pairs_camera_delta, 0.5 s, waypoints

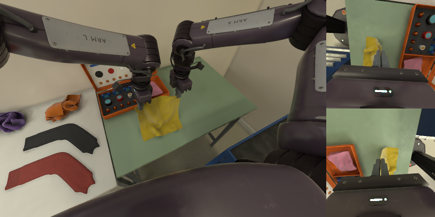R 75 -68 620, 0 58 81, 45 73 -52, 3. L -103 -8 561, -16 64 76, -44 -73 52, 2. Base. Head -16 54. Camera 640, 0 -58 -82

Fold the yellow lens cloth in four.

R: position x=-27 y=-29 z=+55 rotation rx=+0.2 ry=+0.0 rz=+0.1 grip=+3 | L: position x=-28 y=-29 z=+56 rotation rx=+0.2 ry=-0.1 rz=+0.0 grip=-2 | base forward=+0 left=+0 turn_left=+0.0 | head pan=-0.1 tilt=+0.0
